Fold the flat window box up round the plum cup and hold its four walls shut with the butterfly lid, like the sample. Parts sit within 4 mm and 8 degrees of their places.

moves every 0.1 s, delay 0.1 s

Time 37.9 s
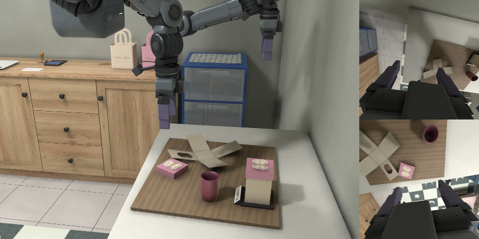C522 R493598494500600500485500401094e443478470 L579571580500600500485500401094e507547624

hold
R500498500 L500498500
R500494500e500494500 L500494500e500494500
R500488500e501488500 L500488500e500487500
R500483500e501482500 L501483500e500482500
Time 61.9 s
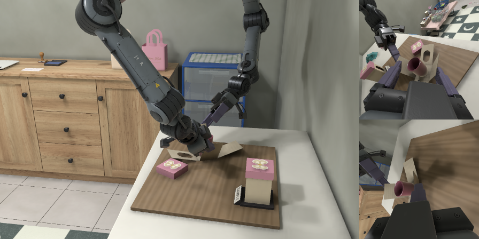C522 R526630517550563559529552420000e453521483 L527625549443543430462562569086e584550658

R496495515494491492500 L509506484511490507500
R496497515493492492500 L507507484513493506500
R497498514493492492500 L505509486515497505500
R497498512495493493500 L504509487516501504500
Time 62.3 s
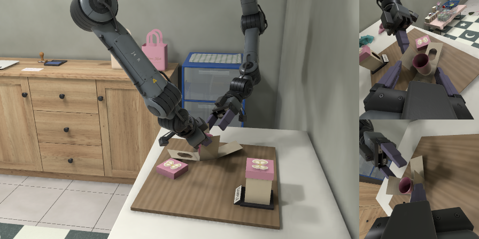C522 R524629524550563559546538420000e450519483 L531628542446551433447541574086e581552651

R498499509496495495500 L501509489516505504500
R498500506497497497500 L499507493515508503500
L497506496513511503500
R500499501 L495506498512513503500
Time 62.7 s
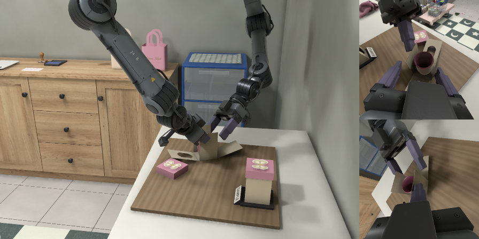C522 R524628527550563559552532421000e449519484 L530631538437561452454520586086e585551636

L495505500512513503500
R500500500 L495504502512513503500
R500500498 L495504502511512503480
R498496486501500501500 L497502501507508502500
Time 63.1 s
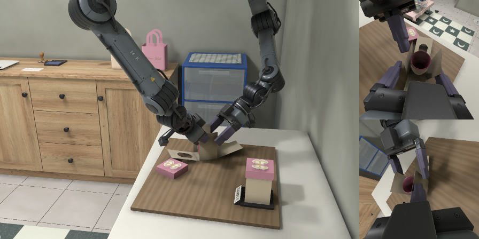C522 R524628527550563559552532421000e449519484 L529633539428564473469505595086e586548621

R494492475502502502500
R483489472501503505500
R472489477500503508540
R474494482495499508540
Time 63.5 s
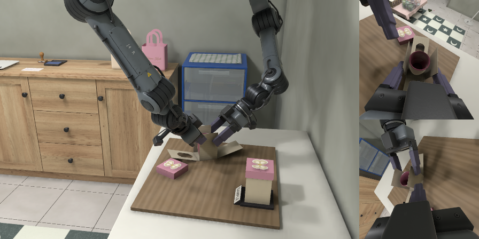C522 R517624516548566558547537420000e447510478 L528633539426564480474500596066e585546613

R483501489489494507540
R489505493486492507540
R491506495486491507540
R492506495487491506540
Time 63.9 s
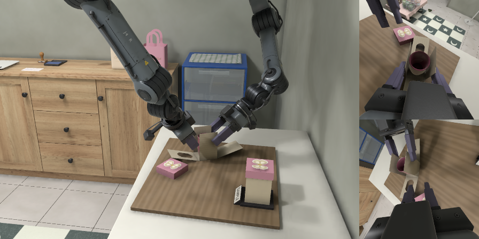C522 R510625512534580549552527419042e448504475 L528633539426564479474500596066e585546613

R492507495486491506540
R492507496486491506534
R493506496486491506500
R493506496486491506500
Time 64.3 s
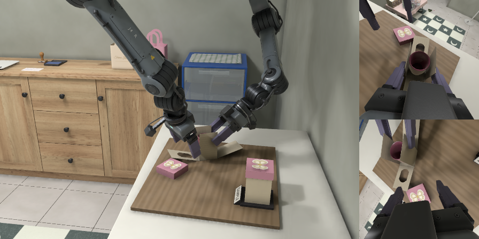C522 R508628510522590537560517422090e448504474 L528633539426564479474500596066e585546613

R493506495486491506500
R493506495486491506500
R493505495487491506500
R493505495487491506500
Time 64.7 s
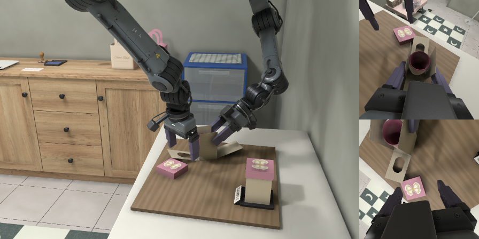C522 R504631508508598517571506430090e449507475 L528633539426564479474500596066e585546613

R494506495486491506500
R495510496489493505500
R497513498493496503500 L500500500
R498509499
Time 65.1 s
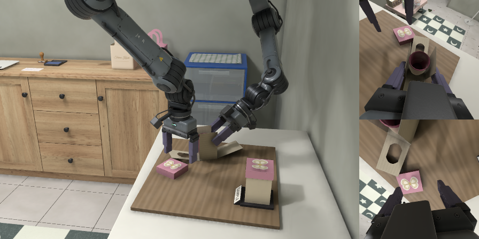C522 R502634506501600502577501436090e449511478 L528633539426564480474500596066e585546613

hold
hold
hold
hold
hold
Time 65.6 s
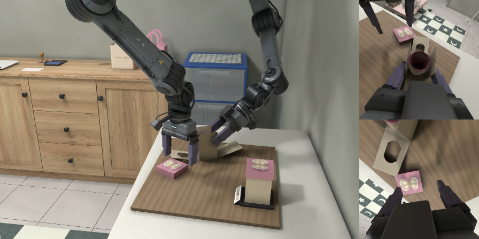C522 R502635506500600500578500437090e450513479 L528633539426564479473500596066e585546613

hold
L499500501
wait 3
R488507509500499500497
R479515517
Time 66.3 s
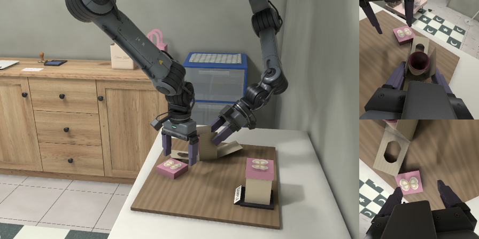C522 R501636506500600500578500437090e449513479 L528633539426564479473500596066e585546613

R483523514
R495526504499500500497
R500521500
R500514500
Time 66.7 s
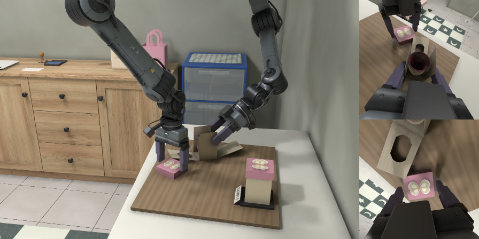C522 R496644511500600500578500438084e448518484 L528633539426564479474500596066e585546613

R500507500
hold
hold
R500500499500500500497
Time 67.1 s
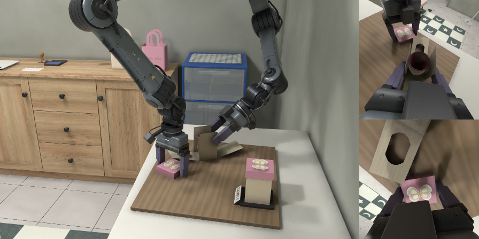C522 R496648511500600500578500438084e449521486 L528633539426564479474500596066e585546613

hold
R500500500
hold
R499500500500500500497
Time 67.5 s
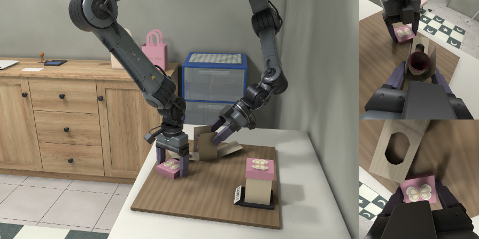C522 R496648511500600500578500438081e449521486 L528633539426564479473500596066e585546613

R500500500
R500500500500500500497
hold
R500499500500500500497
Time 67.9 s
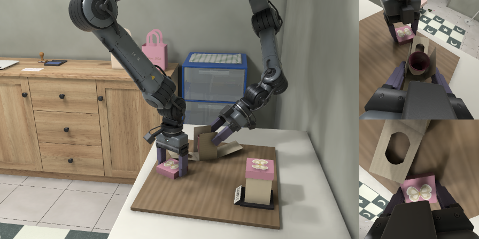C522 R496648511500600500578500438075e449521486 L528633539426564479473500596066e585546613

hold
R500500500500500500497
hold
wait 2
R500484500
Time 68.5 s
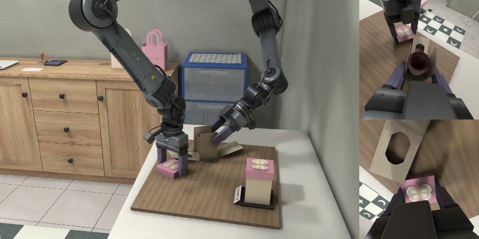C522 R496648511500600500578500438072e449520486 L528633539426564479473500596066e585546613

R500470501501500499500
R499469504503504496500
R499476509505508492500
R500484513507510490500
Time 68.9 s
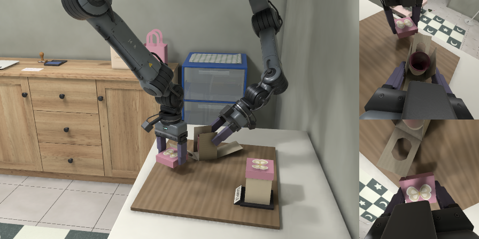C522 R496637512504600503575498434072e447513481 L528633539426564479473500596066e585546613

R500491513508511489500
R501495513508511489500
R500496513507511489500
R500496513507512489500
